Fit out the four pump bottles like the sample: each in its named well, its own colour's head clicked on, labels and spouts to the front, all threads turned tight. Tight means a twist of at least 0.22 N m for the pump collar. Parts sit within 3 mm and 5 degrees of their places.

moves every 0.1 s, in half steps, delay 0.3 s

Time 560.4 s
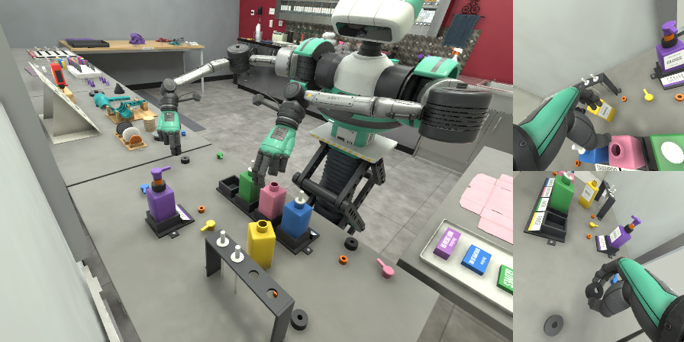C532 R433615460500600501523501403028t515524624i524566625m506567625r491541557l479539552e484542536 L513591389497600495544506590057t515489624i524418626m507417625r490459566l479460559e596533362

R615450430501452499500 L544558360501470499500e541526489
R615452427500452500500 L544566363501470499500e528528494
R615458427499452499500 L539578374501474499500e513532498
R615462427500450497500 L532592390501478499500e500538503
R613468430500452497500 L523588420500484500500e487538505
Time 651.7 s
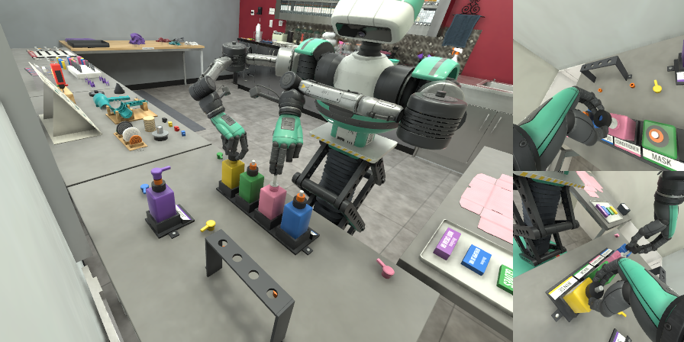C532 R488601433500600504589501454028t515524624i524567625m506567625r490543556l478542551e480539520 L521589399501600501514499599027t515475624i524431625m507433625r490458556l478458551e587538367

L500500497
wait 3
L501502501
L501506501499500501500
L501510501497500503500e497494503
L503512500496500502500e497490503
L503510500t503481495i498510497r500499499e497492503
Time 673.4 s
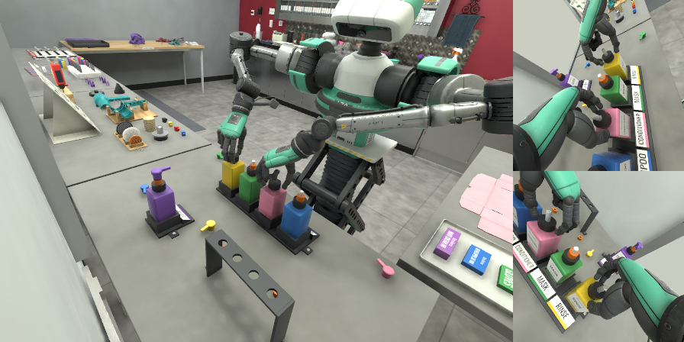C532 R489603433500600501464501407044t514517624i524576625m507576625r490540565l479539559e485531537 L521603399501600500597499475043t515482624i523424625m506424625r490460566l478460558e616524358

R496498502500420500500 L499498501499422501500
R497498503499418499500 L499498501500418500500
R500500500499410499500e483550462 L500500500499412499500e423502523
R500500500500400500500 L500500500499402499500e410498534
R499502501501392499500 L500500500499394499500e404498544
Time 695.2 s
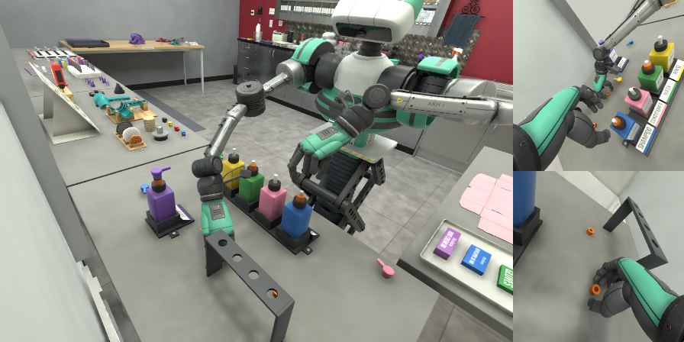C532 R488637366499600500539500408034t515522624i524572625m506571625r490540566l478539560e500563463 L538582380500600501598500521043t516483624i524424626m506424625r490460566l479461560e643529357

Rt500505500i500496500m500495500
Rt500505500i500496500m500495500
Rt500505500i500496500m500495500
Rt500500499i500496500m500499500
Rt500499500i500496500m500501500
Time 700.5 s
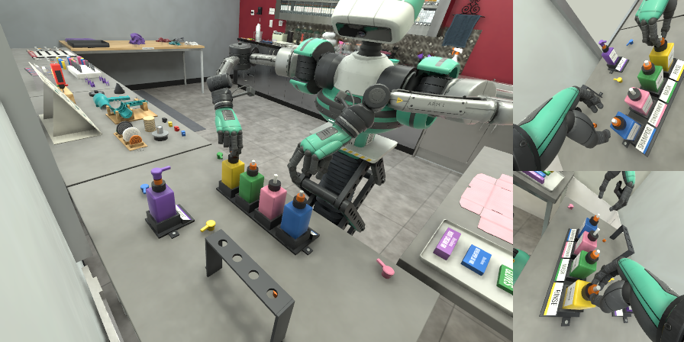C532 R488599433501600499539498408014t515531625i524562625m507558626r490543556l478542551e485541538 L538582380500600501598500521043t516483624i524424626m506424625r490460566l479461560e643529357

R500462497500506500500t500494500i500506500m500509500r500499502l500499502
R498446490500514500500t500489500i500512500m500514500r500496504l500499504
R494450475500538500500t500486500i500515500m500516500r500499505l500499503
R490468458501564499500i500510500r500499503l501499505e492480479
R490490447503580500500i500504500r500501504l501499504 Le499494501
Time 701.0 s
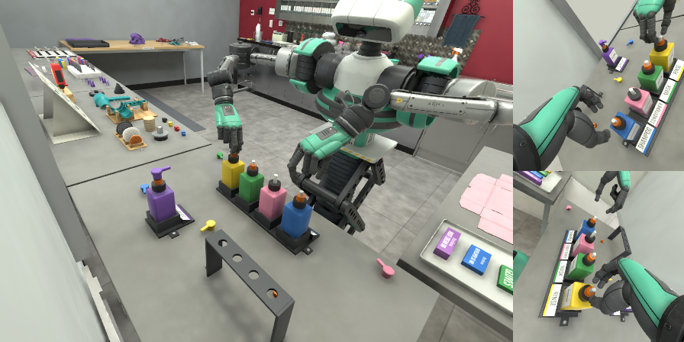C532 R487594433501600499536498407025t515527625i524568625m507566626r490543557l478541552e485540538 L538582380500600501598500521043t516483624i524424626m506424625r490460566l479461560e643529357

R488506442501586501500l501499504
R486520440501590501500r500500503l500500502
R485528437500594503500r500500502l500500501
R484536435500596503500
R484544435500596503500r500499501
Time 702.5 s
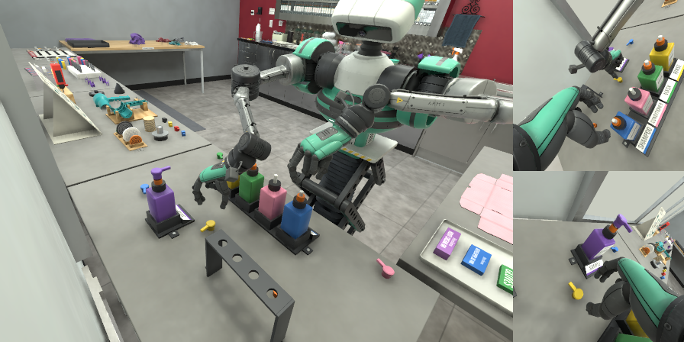C532 R477619388497600501405497532050t515514625i524579625m507579626r490540566l478539559e494550466 L538583380500600501598500521043t516483624i524424626m506424625r490460566l479461560e643528357

hold
hold
hold
hold
R500506500501500501500t500504500i500496500m500496500
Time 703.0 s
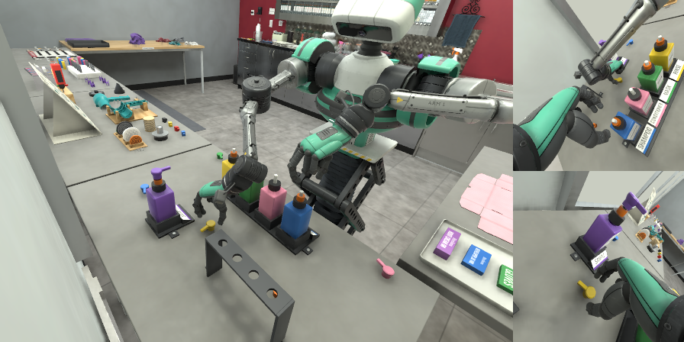C532 R477628386497600501411497545050t515514625i524579625m507579626r490540566l478539559e504557457 L538582380500600501598500521043t516483624i524424626m506424625r490460566l479461560e643528357

R500512500t500505500i500495500m500495500
R500518500t500505500i500495500m500494500
R501520501t500505500i500495500m500494500
R501518501t500505500i500495500m500494500
R500512500t500505500i500495500m500494500
R500506500t500505500i500494500m500494500
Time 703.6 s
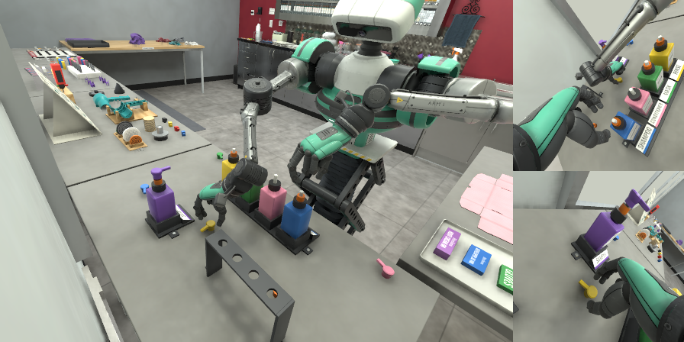C532 R477630386497600502411496545041t515518625i524575625m507574626r490540566l478539559e505559456 L538582380500600501598500521043t516483624i524424626m506424625r490460566l479461560e643528357

R500504500t500505500i500494500m500494500
Rt500506500i500494500m500494500
Rt500503500i500494500m500497500
Rt500501499i500496500m499500499
Rt500508498i499498499m499496498
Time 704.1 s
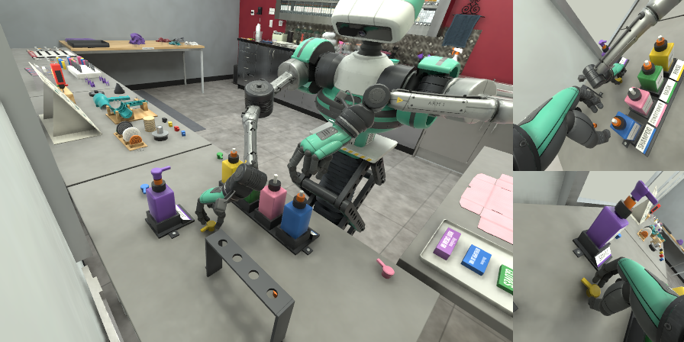C532 R477634386497600502411496545025t515525625i524566626m507565626r490540566l478539559e506560456 L538582380500600501598500521043t516483624i524424626m506424625r490460566l479461560e643528357

Rt501514496i499496498m499494497r500500497l501500498
Rm500494498
R500494500500498500500t501512497r500500497l501500497
R501468501500496500500i499495498r500500497
R502440507500490500500l501500498e462462522
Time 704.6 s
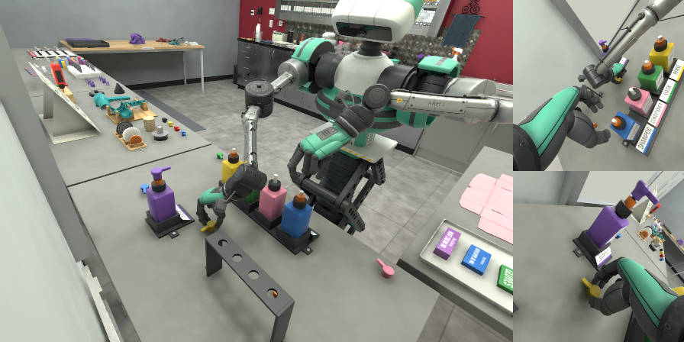C532 R477634386497600502411496545021t515527625i524563626m506563625r490540565l479539559e506560456 L538582380500600501598500521043t516483624i524424626m506424625r490460566l479461560e643528357

R503424520500468500500r500500497l500500498e435448549
R507420531501446499500t501512497i499494499m500493498l500500498e422444577
R508422541503432497500t501515496i499493498m500492497r500501497l500500498e423444593
R511426549503418497500l500501498e428442614
R514432555503406497500r500501498l500501498e437448631
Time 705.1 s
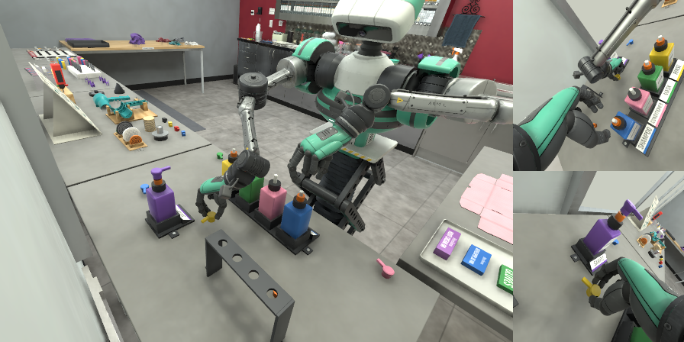C532 R477623387496600501406496534021t515528624i524564625m506563625r490540561l479539555e498553461 L538582380500600501598500521043t516483624i524424626m506424625r490460566l479461560e643528357

R514438555501402496500e453456637
R514446555501402496500i498493498r499501499l500501499e470468637
R513452553501402496500e484476633
R513456553500404497500e497484623
R514460552500404497500r500501499l500501499e506490607
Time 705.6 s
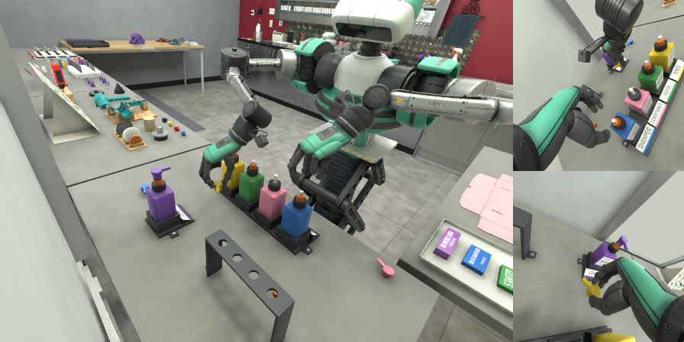C532 R480606399497600501405498468021t515528624i524563625m507563625r490541557l479540552e481540491 L538583380500600501598500521043t516483624i524424626m506424625r490460566l479461560e643528357

R513462551498406496500
R510464548497410497500
R508470546497414497500
R508472546497412497500
R510474548498408496500
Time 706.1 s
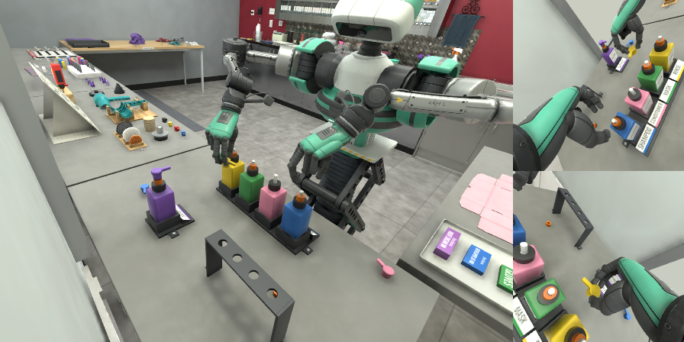C532 R484593414499600501472501404021t515528624i524563625m507563625r490542556l478542551e480535522 L538582380500600501598500521043t516483624i524424626m506424625r490460566l479461560e643528357

R510478548497408497500
R510484548497410497500e497504492
R508494538499428499500
R505502524499452499500
R502508513500474497500
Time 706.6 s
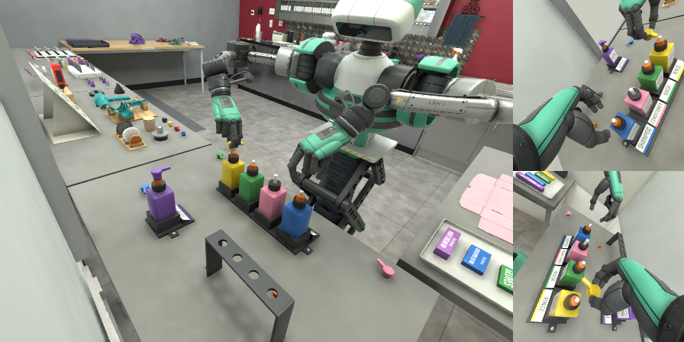C532 R487587427501600499550499413021t515528624i524563625m507563625r490542556l478542551e482538530 L538582380500600501598500521043t516483624i524424626m506424625r490460566l479461560e643528357

R499504504501490499500
R500500500
hold
hold
hold
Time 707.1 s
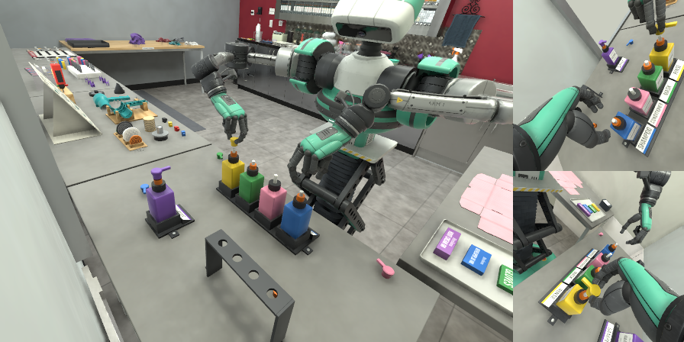C532 R488587433502600498580497439021t515528624i524563625m507563625r490542556l478542551e482539528 L538582380500600501598500521043t516483624i524424626m506424625r490460566l479461560e643528357

R500504500500498500500
R500508500499496501500
R501510501496494502500
R501510501496494502500
R500510500
R500508500
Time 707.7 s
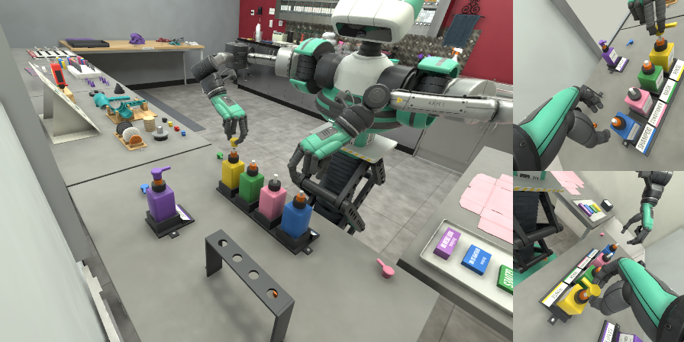C532 R488587433502600498580498440021t515528624i524563625m507563625r490542556l478542551e482539527 L538582380500600501598500521043t516483624i524424626m506424625r490460566l479461560e643528357

R500508500
R500506500
hold
hold
hold
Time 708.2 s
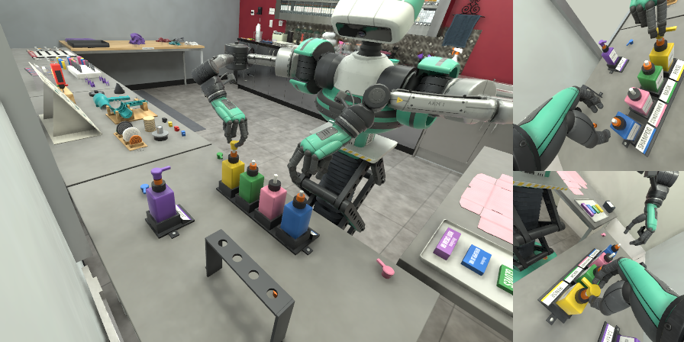C532 R488590433501600497582497443021t515528624i524563625m507563625r490542556l478542551e482540528 L538582380500600501598500521043t516483624i524424626m506424625r490460566l479461560e643528357

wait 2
R501504501t501523493i499490497m499489495
R501508501t502528490i498487496m499486494
R499510501t502529490r500501500
R499510501i498487496
R500512500m499486494
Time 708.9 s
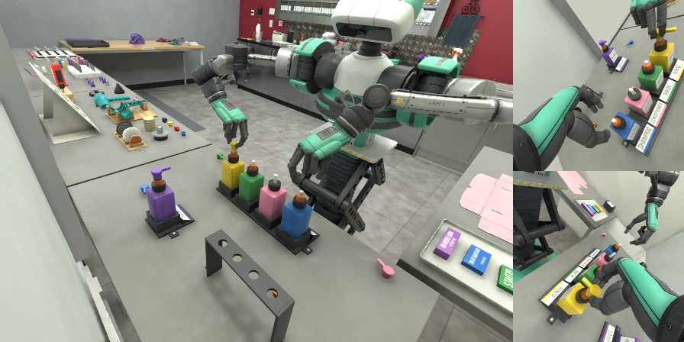C532 R489591433501600497582497443020t515528624i524563625m506563625r490542556l478542551e482540528 L538582380500600501598500521043t516483624i524424626m506424625r490460566l479461560e643528357

R500514500
hold
hold
hold
R497516500t505534486i497484494m500483493
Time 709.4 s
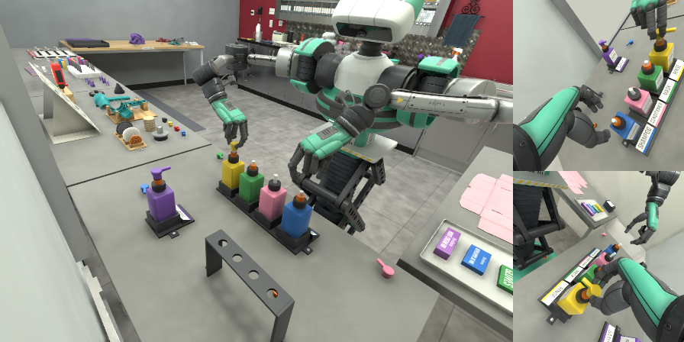C532 R489591433501600496582497443019t514528624i524562625m506563625r490543556l478542551e482540528 L538582380500600501598500521043t516483624i524424626m506424625r490460566l479461560e643528357

R497518500500500500500t505535485i497483494m500482492
R499520501t505536485
R499520501
R499520501t505536484
R499522501
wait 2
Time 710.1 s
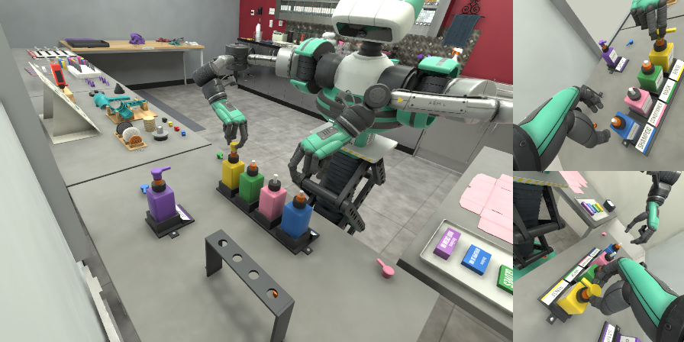C532 R488591433501600496582497443019t514529624i524562625m508563625r490543556l478542551e482541528 L538582380500600501598500521043t516483624i524424626m506424625r490460566l479461560e643528357

R499524501t506539482i496481493m498480491
R499528501t506542480i496480492m497479490
R497530503t506542479
R497530503
hold
Ri496478491
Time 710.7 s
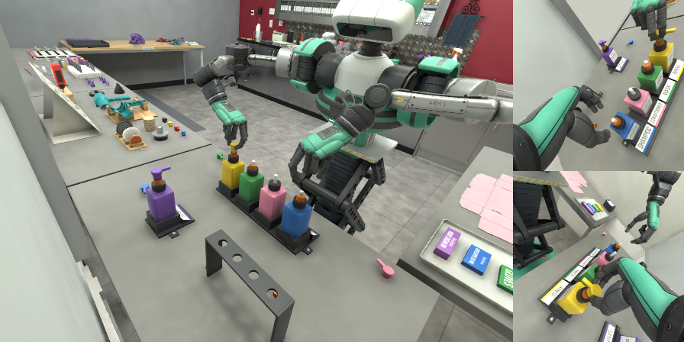C532 R488593433500600496582497443018t513529624i524562625m503561625r490543556l478542551e482541528 L538582380500600501598500521043t516483624i524424626m506424625r490460566l479461560e643528357

R500522500
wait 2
R501512499t506537482i496479492m506485492
R501502499t505532487i497482494m506487494
R503498497t504528489i497484495m504488495
R501496499t501526490i496485495m500488494
R503496500t500524492i496486496
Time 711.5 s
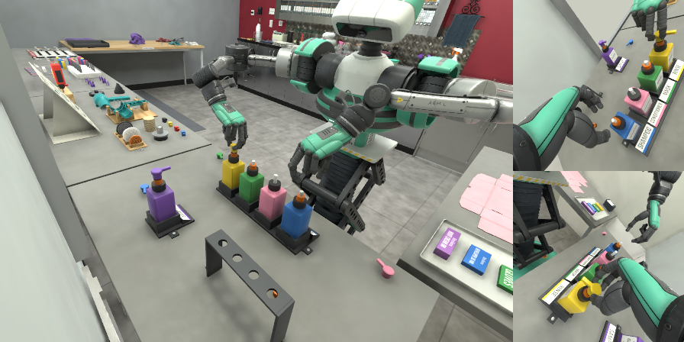C532 R488593433501600496582497442017t515531623i525564625m504561625r490543556l478542551e482541528 L538582380500600501598500521043t516483624i524424626m506424625r490460566l479461560e643528357

Rt500522493i496487496m501489495
Rt501521493m501490495
Rt500520493i496488496
hold
Rt500519493
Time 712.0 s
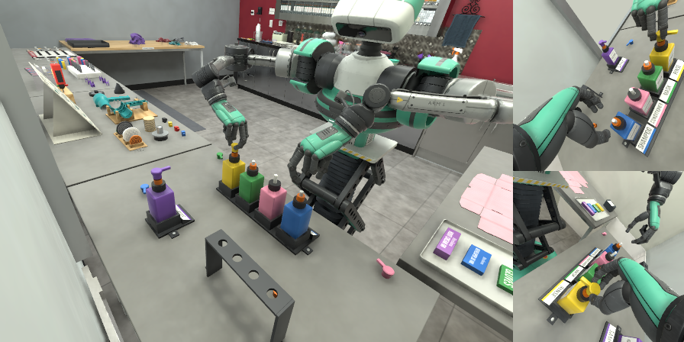C532 R489592433501600496582497443018t516530624i526565626m505561625r490543556l478542551e482541528 L538582380500600501598500521043t516483624i524424626m506424625r490460566l479461560e643528357

hold
Rt500518494i497488497m501490496
hold
Ri497489497
Rm500490495
hold
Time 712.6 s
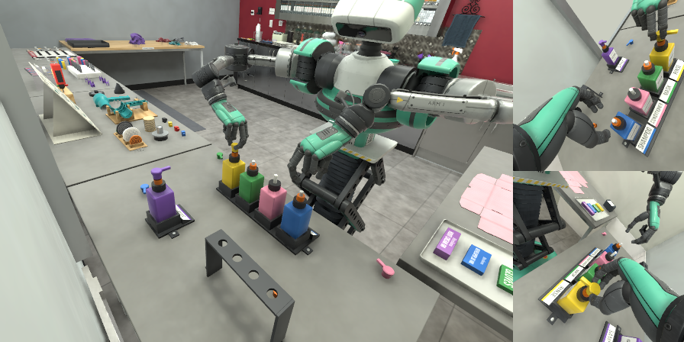C532 R488592433501600496582497443018t516530624i525566626m505561625r490543556l478542551e482541528 L538582380500600501598500521043t516483624i524424626m506424625r490460566l479461560e643528357

hold
hold
R500500500500506500500
R500502500500514500500
R501504501500516500500e505492515
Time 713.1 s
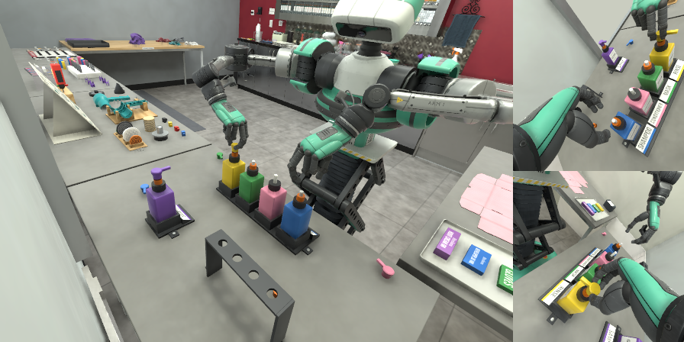C532 R489592433501600496582497443018t516530624i525566626m505561625r490543556l478542551e482541528 L538582380500600501598500521043t516483624i524424626m506424625r490460566l479461560e643528357

R501502501500516500500
hold
R500502500
Rt503518494i498490497
hold
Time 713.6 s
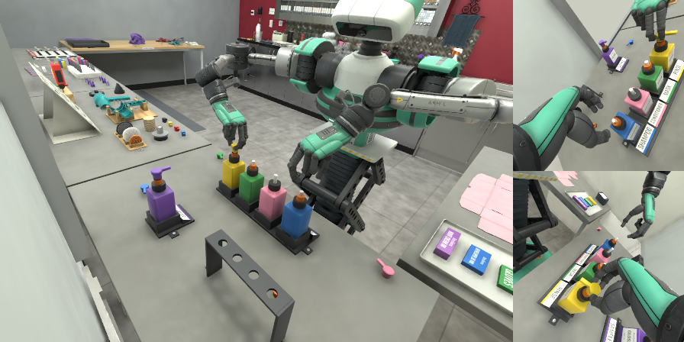C532 R488592433500600496575497434018t515530624i525565626m505562625r490543556l478542551e482540530 L538582380500600501598500521043t516483624i524424626m506424625r490460566l479461560e643528357

hold
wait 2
Rt502509498i499495499m500495498 L498506490500490500500
Rt500501500i500500501m500499500 L494512478499478499500
Rt500499500i500501500m500501500 L486522462499464499500
Rt500499500i500502500m500502500 L482530450499454501500
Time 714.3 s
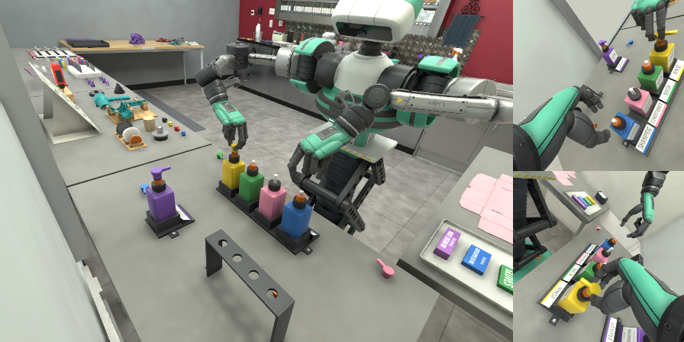C532 R488592433500600496575497433018t515530624i526565626m505562625r490543556l478542551e483540531 L538582380500600501598500522043t516483624i524424626m506424625r490460566l479461560e643528357

R500496500t500498500i500502499m500502500 L478538441499444501500
R499486501500502500500t500498500i500503500m500503500 L478542436500438500500
R499468507500506500500t500492500i499507500m501510500r500498503l500498503 L477546434500436500500e438504496
R496456516500512500500t500487500i498511500m501515500r500497504l500499503 L475550433499436501500e436506498
R488464539501534499500t500489500m501512500r500498507l501498506 L475556433497436500500e432518499
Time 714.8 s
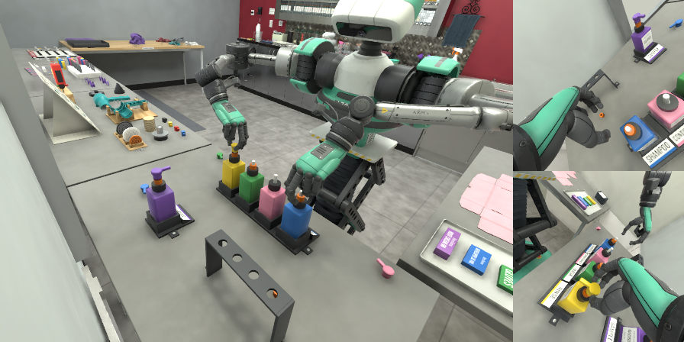C532 R488592433500600497575497433023t515528624i526568626m504564625r490543556l478542551e483540531 L534589369500600500585500553043t516483624i524424626m506424625r490460566l479461560e637529356

R479482566501560499500m501506500l501500504 L477560434497438500500e428522504
R474506588501578499500r500500504l500500503 L480566440497440500500e431528506
R472524600501588499500i499500500r500500502l500500502 L481570444499444501500e430534511
R471540604500592497500r500500502 L483578448500450500500
R469548603500592497500r500500502 L485580455500458500500
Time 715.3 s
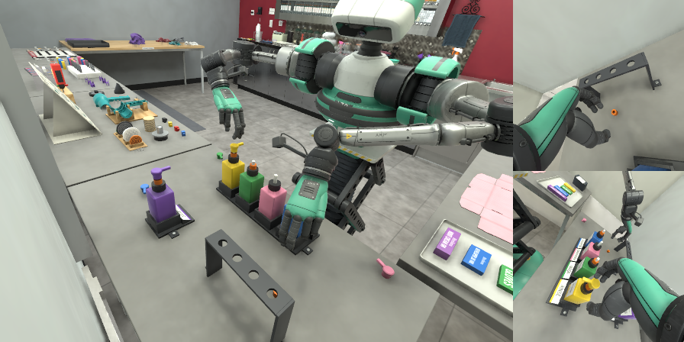C532 R486585441500600497555498417049t515515624i524579626m506579626r490540563l478540556e488538543 L528604351500600500541499591043t516483624i524424626m506424625r490460566l479461560e620533356

R469560600501592499500l501500501e607504582 L489576468499470501500
R469570600501592499500e598500559 L494564480497482500500
R468582601500592500500l500499501e583498540 L498546490
R469592597500588500500l500499501e563504526 L500528497500498500500
R474602583500574500500e533512512 L500514500
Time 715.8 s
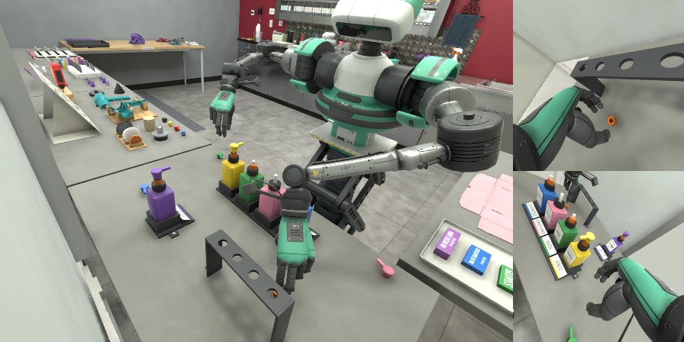C532 R477598471499600498468497405050t515514624i523579626m506579626r490540566l479540559e514540571 L523626339500600500499500600043t516483624i524424626m506424625r490460566l479461560e604544359

R478606564500558500500e507522501
R486586539501536501500e490524493
R493558516501516501500e486516495
R496530504e487506496
R499510501e494504497
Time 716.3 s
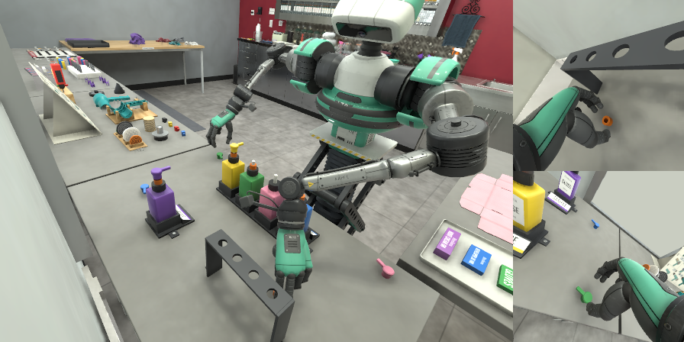C532 R471623492498600498416497445050t515514624i523579626m506579626r490540566l479539560e528542578 L523631338500600500497500600043t516483624i524424626m506424625r490460566l479461560e601548360

hold
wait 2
L500500500
hold
L499500499
hold
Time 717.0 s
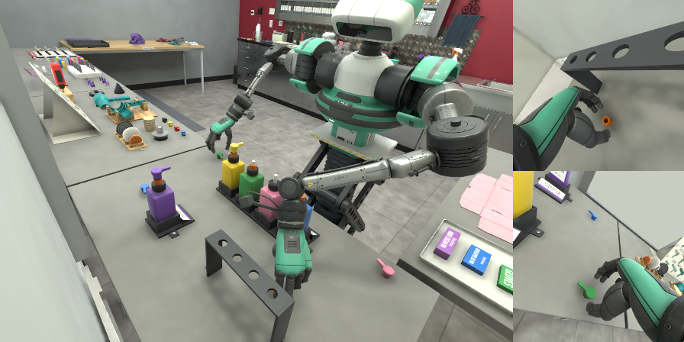C532 R470628494497600498414497448050t515514624i523579626m506579626r490540566l479539560e526545577 L523631338500600500497500600043t516483624i524424626m506424625r490460566l479461560e601547361

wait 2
L500506500t499495500i500506500m500505500
L500514500
L500520500t500495500i500506500m500505500
L500520500t500496500i500507500m500505500
L500518500t500496500i500506500m500505500
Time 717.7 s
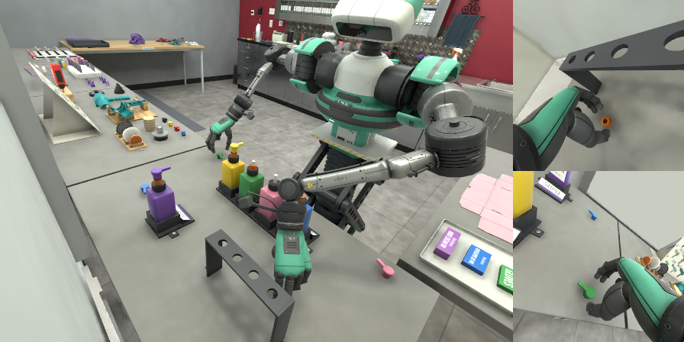C532 R470628494497600498414497448050t515514624i523579626m506579626r490540566l479539560e526545577 L523632338500600500497500600038t515480624i524427626m506427625r490460566l479461560e601548361

L499512499t500496500i499507500m500505500
L500508500t500495500i499507500m500505500
Lt500495500i500507500m500505500
L500502500t500495500i500507500m500506500
Lt500495500i500507500m500506500
